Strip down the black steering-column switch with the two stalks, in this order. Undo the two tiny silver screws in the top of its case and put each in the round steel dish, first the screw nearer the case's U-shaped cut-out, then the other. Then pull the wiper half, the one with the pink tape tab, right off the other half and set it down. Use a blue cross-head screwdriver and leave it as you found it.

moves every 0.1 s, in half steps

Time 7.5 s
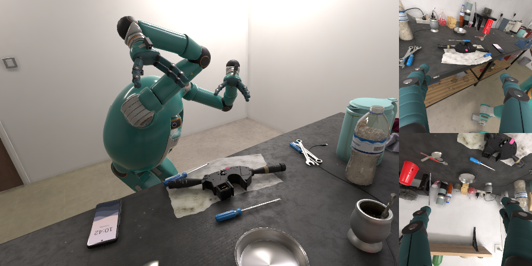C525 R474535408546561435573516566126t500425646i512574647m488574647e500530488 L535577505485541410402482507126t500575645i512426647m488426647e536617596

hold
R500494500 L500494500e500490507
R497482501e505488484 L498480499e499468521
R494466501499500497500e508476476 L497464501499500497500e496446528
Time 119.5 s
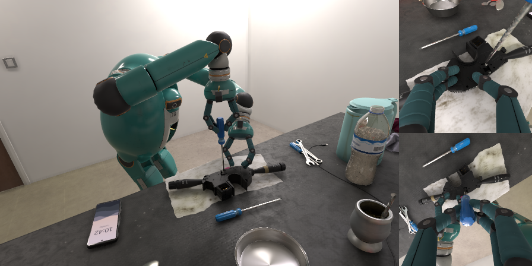C525 R514572409499600500400499506008t500486644i512514646m488509646e447536385 L527610415481571432404501528031t500524646i512478646m488473648e521564527

R500472500e501482503 L509456531m500498499
R501468503e504476505 L510460540m500506499
R502466501e504478505 L512462541m500507500
R502468501500504500500e500476504 L509462541
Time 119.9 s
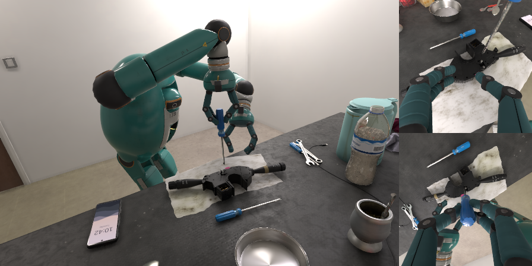C525 R514564409500600500400500505008t500486644i512514646m488509646e448532386 L529600422481571432404501528037t500527645i512474646m488472646e528560536

R502484504507526500500e496482502 L507462542499500497500
R505502508513550499500e491492499 L505460541497498493500
R506512509515560498500e488500497 L497460538495496490500
R506512509517562496500e482500495 L490460539492494483500
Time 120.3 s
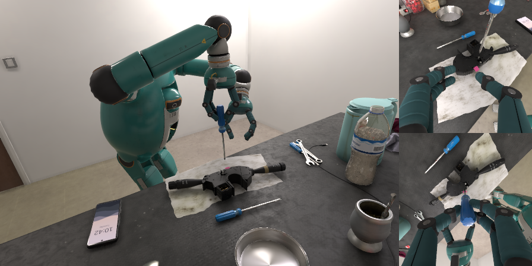C525 R515563411502600507406499535008t500486644i512514646m488509646e446529386 L530592431486570430404506526036t500527645i512474646m488474647e534555547

R506512509517562496500 L483460539489494479500
R504512509518560497500 L482462540491494478500
R505510510518560497500 L483460539489492476500
R505512510517562499500 L484462537489492476500
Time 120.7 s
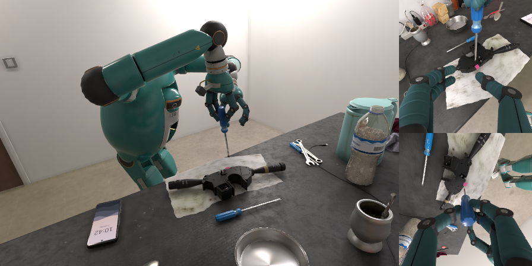C525 R516566413510598518432494573008t500486644i512514646m488509646e441530385 L527582440502565424405525519036t500527645i512474646m488474647e538549558

R505512510518562502500 L485462538491492478500
R505510510521558504500 L486464534489492479500
R506510509525558506500 L491482514492494483500
R506512509525558509500 L497500493494496487500
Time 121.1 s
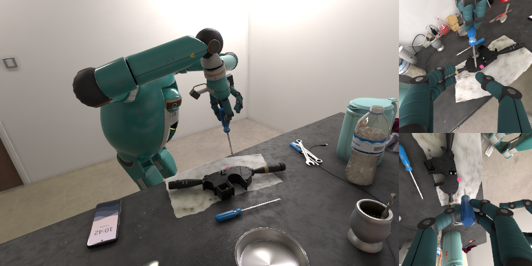C525 R517568416517595526471479593008t500486644i512514646m488509646e437530384 L524575446516557419409541511036t500527645i512474646m488474647e540546564

R506512509527558510500
R505512508527556510500 L500504496
R505512510525556509500
R505512510527556510500
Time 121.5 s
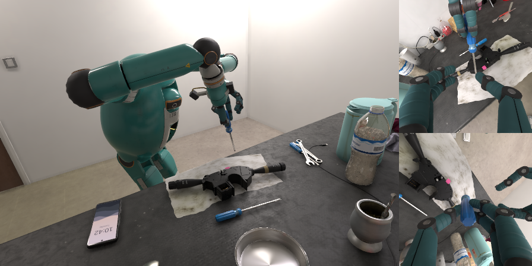C525 R519570418523590536514460591008t500486644i512514646m488509646e433530384 L525575444518556419411544510036t500527645i512474646m488474647e539548562

R505510510529556511500
R504512509529556514500
R505512510530552516500 L500500500
R506512509532550520500
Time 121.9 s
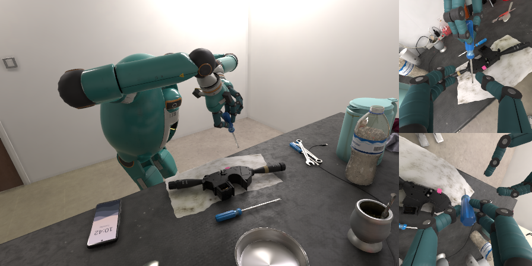C525 R520572421530585544552447567008t500486644i512514646m488509646e429530383 L524575444518556419411543510036t500527645i512474646m488474647e539548562

R506512509534550521500
R506512509535548520500
R505510510535548520500
R505512510535548520500
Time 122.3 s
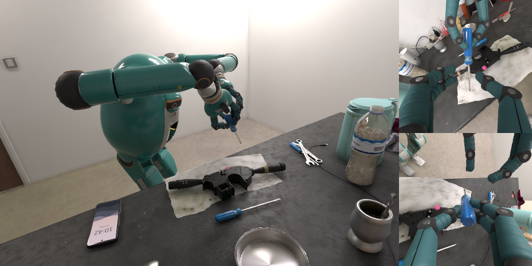C525 R521575423535577553579445528008t500486644i512514646m488509646e427530383 L525575444518556419410543510036t500527645i512474646m488474647e539548562

R505512510535550520500
R504512509533546519500
R501506506520528513500
R501502503507510504500
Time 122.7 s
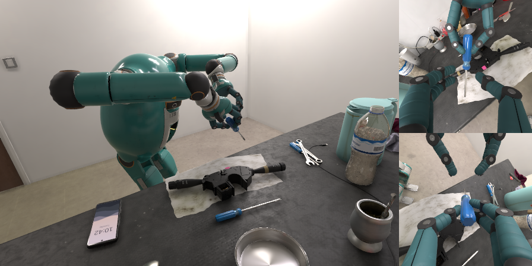C525 R522577425542571557589455490008t500486644i512514646m488509646e424530383 L524575444518556419411543510036t500527645i512474646m488474647e539548562

hold
hold
L500508488
L503516476t500496499i500502500m500503499
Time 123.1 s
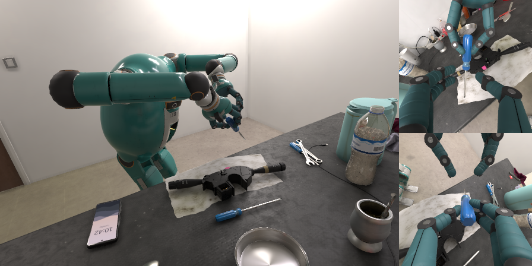C525 R523577425542571557589455490008t500486644i512514646m488509646e423530384 L525576443518556419411543510036t500527645i512474646m488474647e539548561

L505518470t500498500m500502500
L505518470t500496499i500503499m500504499
L506518471t500501500i500499500m500499500
L505518473t500501500i500500501m500500501
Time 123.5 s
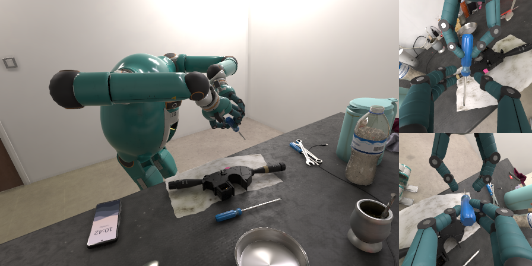C525 R523577425542571557589455490008t500486644i512514646m488509646e423530384 L526580437518556419411543510030t500524645i512476646m488476646e538550556

L504516472t500501501i500500501m500500501
L505516473
L503510483
L500504496
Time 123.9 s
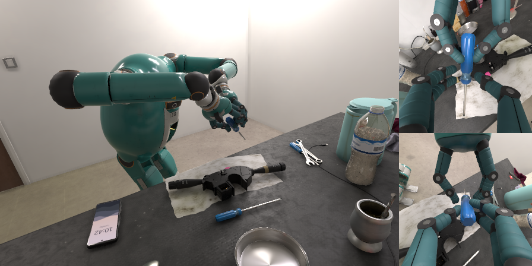C525 R523577425542571557589455490008t500486644i512514646m488509646e423530384 L527583432518556419411543510032t500525646i512476647m488476647e536552551

hold
hold
L500502496
L501504491
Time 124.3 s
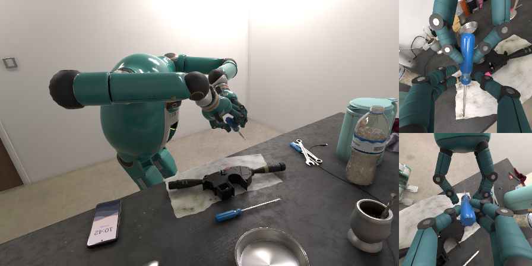C525 R523577425542571557589455490008t500486644i512514646m488509646e423530384 L527583432518556419411544510032t500525646i512476647m488476647e536552551

hold
hold
hold
Lt500494500i500505500m500506500
hold
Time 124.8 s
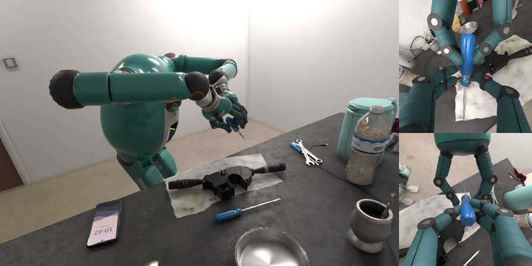C525 R523577425542571557589455490008t500486644i512514646m488509646e423530384 L527584431518556419411544510026t500522646i512478647m488479647e536553550

Lt500494500i500505500m500506500
Lt500494500i500505500m500506500
Lt500494500i500505500m500506500
Lt500500499i500505500m500506500
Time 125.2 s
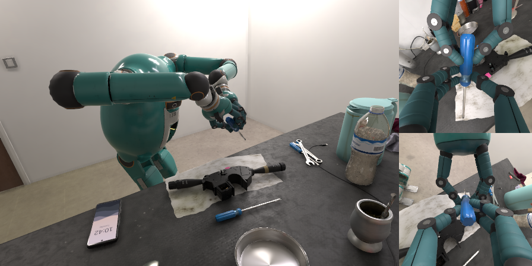C525 R523577425542571557589455490008t500486644i512514646m488509646e423530384 L527584431518556419411544510017t500518646i512483647m488484648e536553550

Lt500498499i500501500m500503499
Lt500493498i500503499m500505498
Lt500488496i500505498m500506497
Lt500487495i500507497m500508496
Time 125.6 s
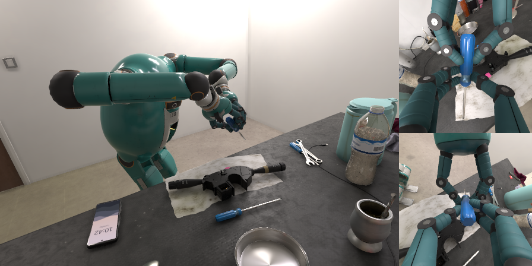C525 R523577425542571557589455490008t500487644i512514646m488509646e423530383 L527584431518556419411544510015t500517646i512484647m488485647e536553551

hold
Lm500509497
Lt500489496
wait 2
Rt500512495i500488495m500493497
Rt500499500i500499500m500499500
Rt500499500i500501500m500502500
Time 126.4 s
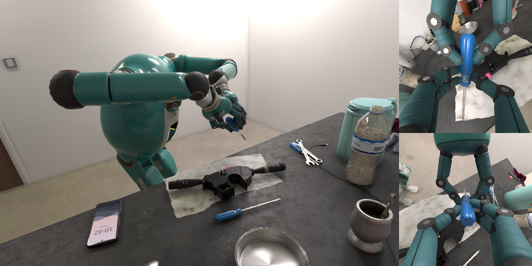C525 R523577425542571557589455490010t500485645i512515646m488510646e423530383 L527584431518556419411544510015t500517646i512484647m488484647e536553550

Rt500498500i500503500m500503500
Rt500497500i500504500m500504500
Rt500492500i500508500m500512500
Rt500490500i500509500m500516500
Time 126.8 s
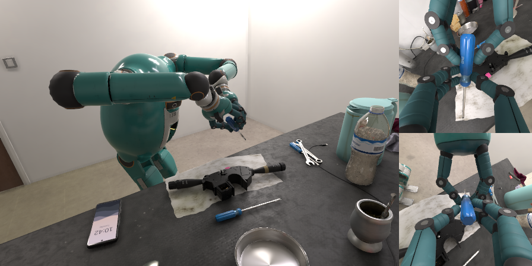C525 R523577425542571557589455490019t500481645i512520646m488515646e423530384 L527584431518556419411544510015t500517646i512484646m488484647e536553551

Rt500493500
Ri500502500m500506500
Rm500500501
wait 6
R499500502t500500501
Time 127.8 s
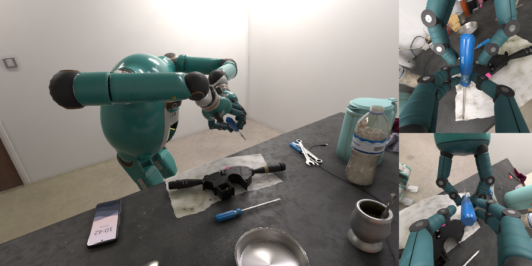C525 R523577425542571557589455490034t500474645i512526646m488525647e423530384 L527584431518556419411544510015t500517646i512484646m488484647e536553550

hold
hold
hold
R490486489
R482470477
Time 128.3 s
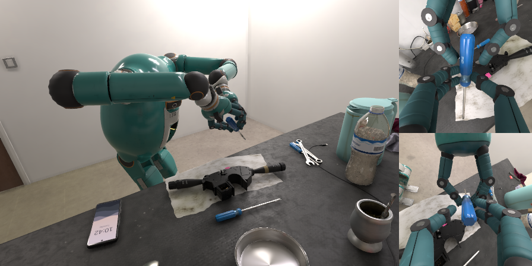C525 R522577425542571557589455490034t500474646i512526646m488525647e422529384 L527584431518556419411543510015t500517646i512484646m488484647e536553550

R475458468
R473456464
R475462461498500503500
R483472459497502505500 L498502499502500501500
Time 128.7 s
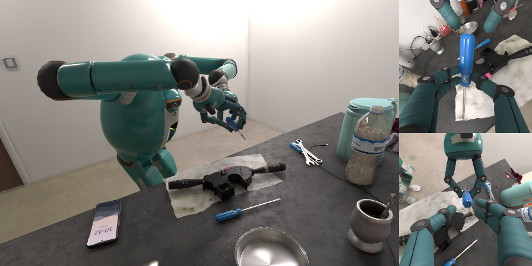C525 R516567417542571556589456490034t500474646i512526646m488525647e417524385 L527584431518556419411544510015t500517646i512484646m488484647e536553551

R494486456492506509500 L489506498512506500500
R503502454490508512500 L481512497523514498500
R510516454486510515500 L478514498527516495500
R514524452484510518500 L478516498528516496500
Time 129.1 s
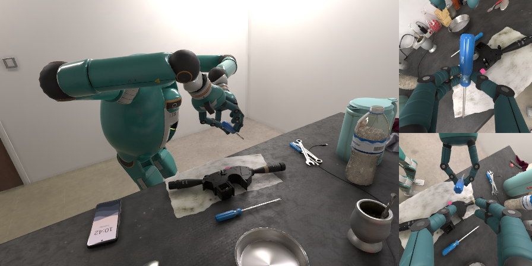C525 R516567407539579548592462488034t500474646i512526646m488525647e419525385 L523586430513566426413543523015t500517646i512484646m488484647e535546546

R518528452483510520500e536514495 L477514500529516499500
R518528452482510517500 L477516500529518499500
R517526454482510517500 L476516497527518498500
R517530454483512520500 L476516497528516496500
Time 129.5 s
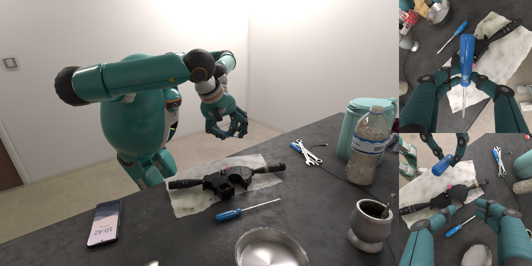C525 R520573396530589535595473485034t500474646i512526646m488525647e428529384 L518590431505580441417537543015t500517646i512484646m488484647e531541539

R516528460481512519500 L478516498528516496500
R513526468481512519500 L478516498527516498500
R509524478482512517500 L476516497527516498500
R507524485482512517500 L476516497528516496500
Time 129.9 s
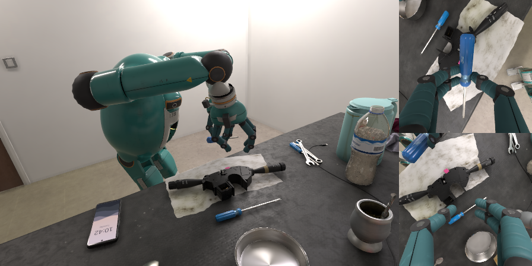C525 R523578389521595522597483480034t500474646i512526646m488525647e437532384 L514594431501590456423529557015t500517646i512484647m488484647e525538529

R504522493481510519500 L476516497528516496500
R503520499484510518500 L475516498527516498500
R501512503489506510500 L477518500527516498500
L478518498528518496500
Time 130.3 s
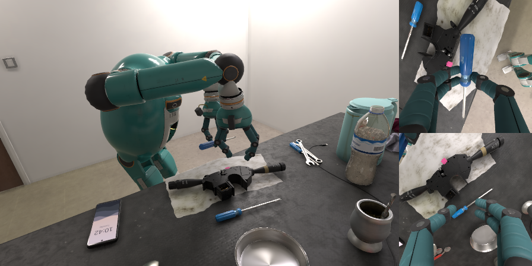C525 R523583387510599508596493474034t500474646i512526646m488525647e443533385 L508598431499598479433515572015t500517646i512484647m488484647e515538518

L474520496528518496500
R500500500 L474526496527516498500
L475546498522512499500
L475562498514508497500
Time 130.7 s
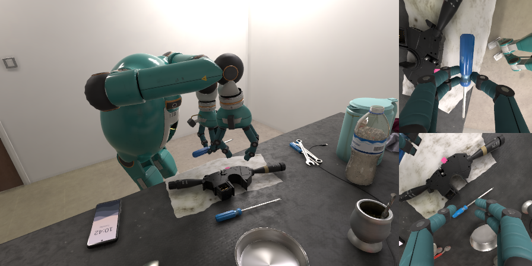C525 R523583387510599508596493474034t500474646i512526646m488525647e443533385 L504603430499600497441502581015t500517646i512484647m488484647e501542506

L479562499
L487552499501500498500
L493540500
L493532500
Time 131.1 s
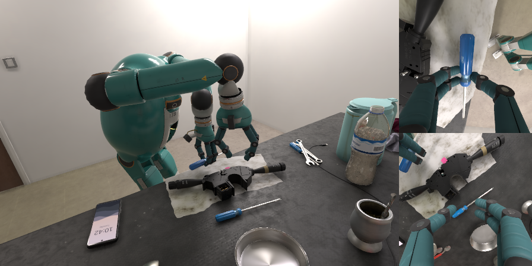C525 R523583387510599508596493474034t500474646i512526646m488525647e443533385 L500615430500600501443499582015t500517646i512484647m488484647e496548504

L496518500
hold
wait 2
Rt500497501i500502501m500503501
Rt500485504i500513504m500514504
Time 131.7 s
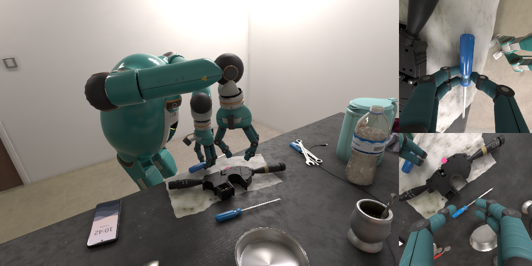C525 R523583387510599508596493474035t500474646i512526646m488525647e443533385 L499619430500600501443499582015t500517646i512484647m488484647e496550504

Rt500472504i500528504m500527503
Rt500461500i500541500m500540500
Rt500467496i500532497m500536496
Rt500480496i500522496
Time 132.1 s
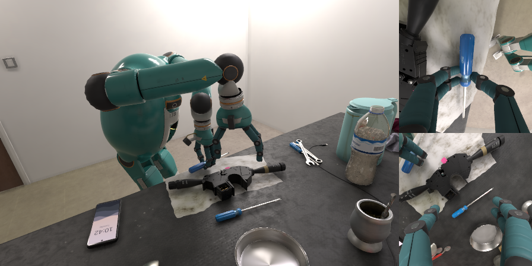C525 R523583387510599508596493474111t500436649i512564649m488564649e443533385 L499619430500600501443499582015t500517646i512484647m488484647e496550504

Rt500488497
Rt500493498m500504499
Rt500496499i500502499
Rt500505500i500496500m500495500
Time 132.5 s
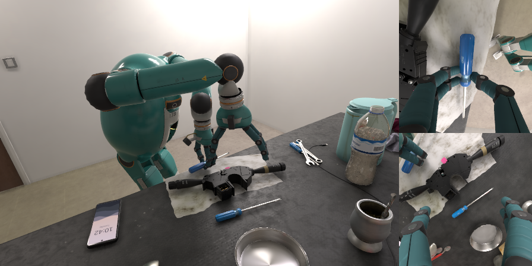C525 R523583387510599508596493474126t500424645i512573647m488574646e443533385 L499619430500600501443499582015t500517646i512484647m488484647e496550504

Rt500513500i500489500m500488500 L502504497
Ri500489500m500488500 L506506494
Rt500510499i500490499m500489499 L504508493
Rt500507500i500490500m500489500 L504506493
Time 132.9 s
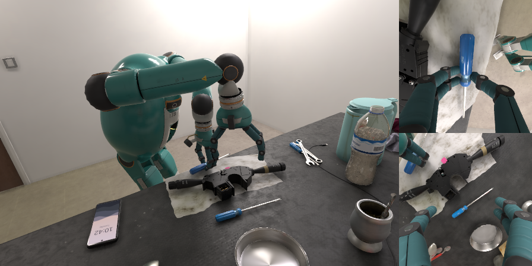C525 R523583387510599508596493474106t500437646i512561647m488560647e443533385 L500620429500600501443499582015t500517646i512484647m488484647e493551503

Rt500506500i500489500m500488500 L502506494t500490497i500508497
Rt500506500i500489500m500488500 L502508497e487494494
Rt500506500i500489500m500488497 L500508500e497490498
Rt500507500i500489495m500488492 L502506501
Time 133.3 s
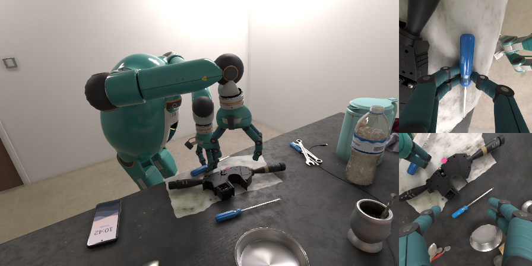C525 R523583387510599508596493474085t500445646i512548647m488546646e443533385 L500621429500600501443499582015t500517646i512484646m488485647e491550501

Rt500508500i500489490m500487486 L500508500t500489496
R500500500t500509498i500487484m500489487 L500500500
Rt500509494i500489488m500490491
Rt500509491i500490493m500490497
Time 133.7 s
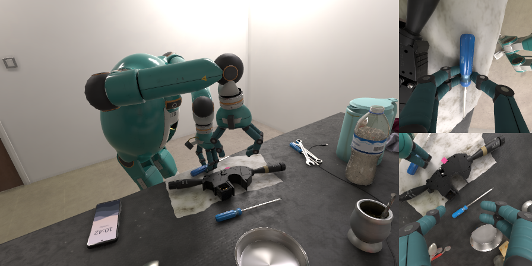C525 R523583387510599508596493474058t500456644i512531632m488530631e443533385 L500621429500600501443499582015t500517646i512484646m488485647e490550501

Rt500510488i500490498m500489499
Rt500512489i500488500m500489500
Rt500510493i500490500m500495500
Rt500507497i500495500m500495500
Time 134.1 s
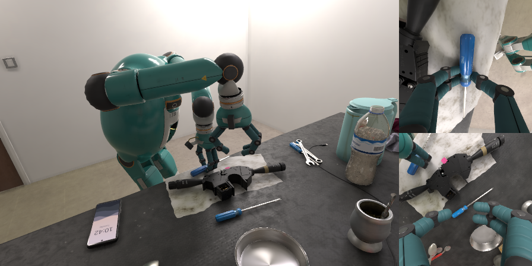C525 R523583387510599508596493474032t500470630i512519631m488519631e443533385 L500621429500600501443499582015t500517646i512484646m488485647e490550501

Rt500505499i500497500
Rt500505500m500498500
Rt500508500
hold
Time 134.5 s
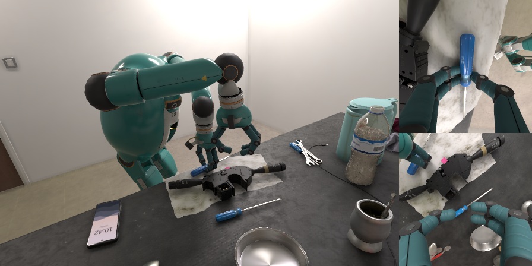C525 R523583387510599508596493474023t500477630i512517631m488516631e443533385 L500621429500600501443499582015t500517646i512484646m488485647e490550501

Rt500506500
Rt500501499i500498499m500499499 Li500507498
Rt500501500i500499500m500499500 Lt500492496i500504498m500506497
Rt500501499i500499499 Lt500500498i500498499m500499499
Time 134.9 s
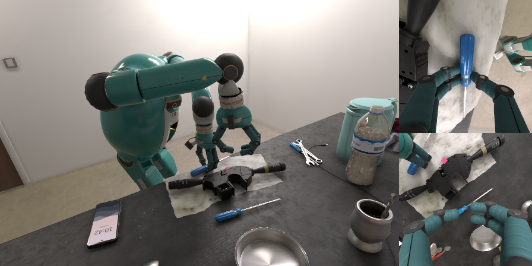C525 R523583387510599508596493474018t500481629i512515630m488516630e443533385 L500621429500600501443499582015t500517646i512484646m488485647e490550501

Rt500501500i500501500m500500501 Lt500507500i500493500m500493500
Rt500502500 Lt500508500i500492500m500492500
Lt500508500m500492500
Lt500504500m500494500
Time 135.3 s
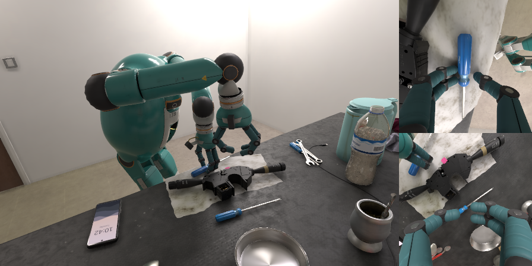C525 R523583387510599508596493474016t500483629i512516630m488516631e443533385 L500621429500600501443499582028t500523645i512478646m488479646e490550501

Lt500501500i500499500
Lm500499500
Lm500501500
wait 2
L501488498
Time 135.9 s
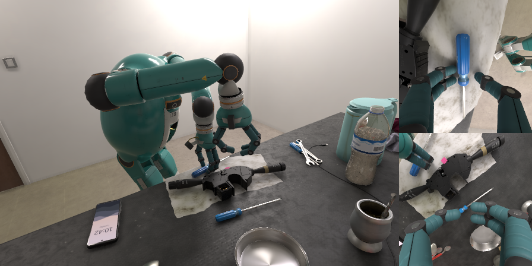C525 R523583387510599508596493474016t500483629i512516630m488516631e443533385 L500621429500600501443499582032t500525645i512476646m488476646e490550501

L502474497
L500460496
L499454497
L501468498
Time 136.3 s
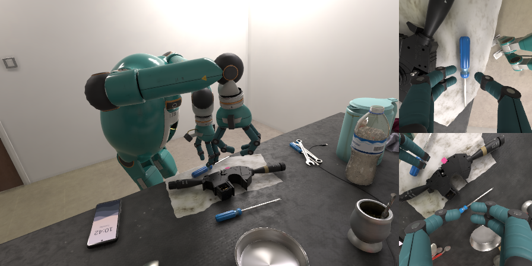C525 R523583387510599508596493474016t500483629i512516630m488516631e443533385 L500613428500600501443499582032t500525645i512476646m488476646e490546501

hold
hold
hold
L508466510t500496500i500503500m500504500
L516434515497500501500i500504500
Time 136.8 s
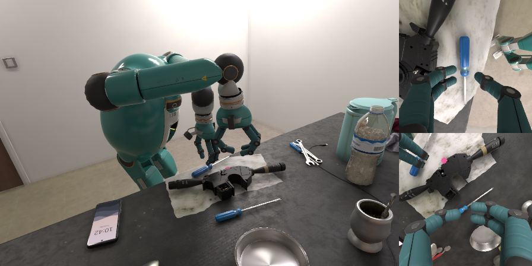C525 R523583387510599508596493474016t500483629i512516630m488516631e443533385 L501610429500600501443499582031t500525645i512476646m488477646e493543502

L530436509487498506500t500495500i500504500m500504500
L534458502476494511500t500495500i500504500m500504500
L538480496473492513500t500496500i500504500m500504500e572484550
L537492490470492514500t500496500i500504500m500504500e564496552
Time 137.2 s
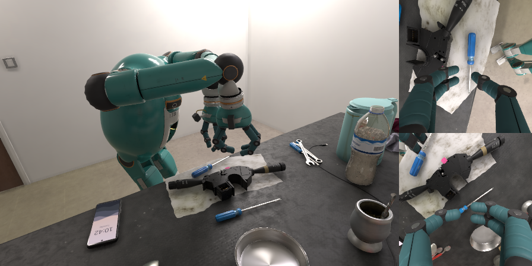C525 R523583387510599508596493474016t500483629i512516630m488516631e443533385 L508600429494599486440507580020t500518645i512481646m488482646e508535512

L535498489467492515500t500496500i500504500m500504500
L534498491467492515500t500496500i500504500m500504500
L537498490468492513500t500496500i500504500m500504500
R498502503 L537498490468492513500t500496500i500504500m500504500
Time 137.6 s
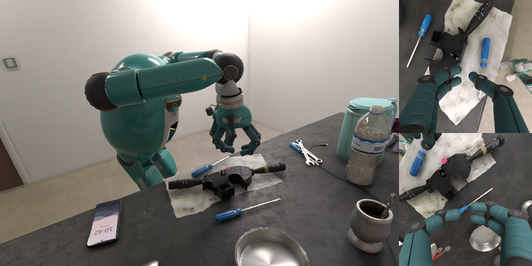C525 R523583387510599508596493474016t500483629i512516630m488516631e443533385 L515600426485592463434519573011t500514645i512486646m488486646e520539523

R492508521 L535498489468492513500i500504500m500504500
R486516541 L535500489468492513500t500499500i500499500m500500501
R484520549 L535500489467492515500t500495498i500503499m500503499
R481522549 L537500490465492514500t500499500i500503500m500502500
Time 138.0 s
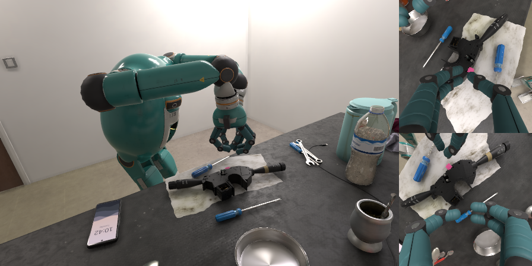C525 R521586395510599507596493474016t500483629i512516630m488516631e440533384 L522599423479578441428528563005t500511645i512488646m488489647e527547532

R482520548 L535500489466492512500t500497499i500503500m500504499
R482520548 L535502489468492513500t500494497i500505498m500506497
R483526546 L535506486468492513500t500499500i500501500m500501500
R485530543502502501500 L531514484469492511500t500503502m500498501
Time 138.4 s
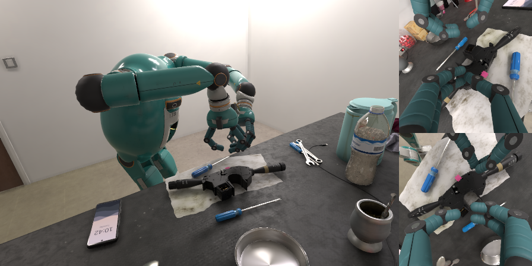C525 R516591405510599507596492474016t500483629i512516630m488516631e438533384 L530599420476559423421535551000t500506643i512492645m488494645e530559539

R488538535 L515536472479496508500m500497502
R490544527 L502554463490498505500i500499501
R493546515 L495540473
R497546505
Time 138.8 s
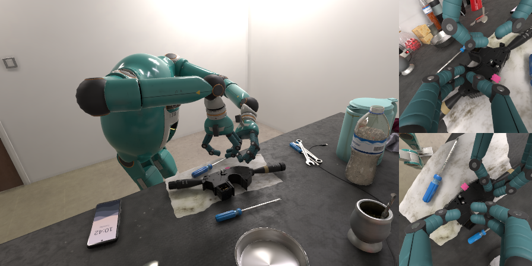C525 R514600411509599508596493473016t500483629i512516630m488516631e438536383 L531607414475550417419536546002t500510646i512491647m488491647e524570534

R501538503 L500502500
R500530500
R501526498 L498500499
R501524498
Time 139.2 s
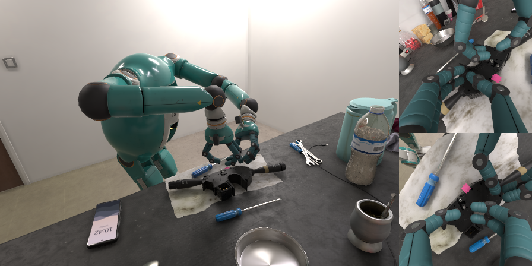C525 R514606411509599508596493473016t500483629i512516630m488516631e438538383 L531607414476550417419536545002t500510646i512490647m488491647e524570534

R500514500
hold
hold
hold
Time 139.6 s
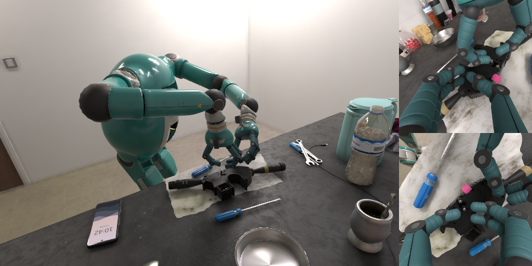C525 R514609411509599508596493473016t500483629i512516630m488516631e439539383 L531607414476550417419536545002t500510646i512490647m488491647e524570534

L500510500
L500520500
L500522500
L502516501
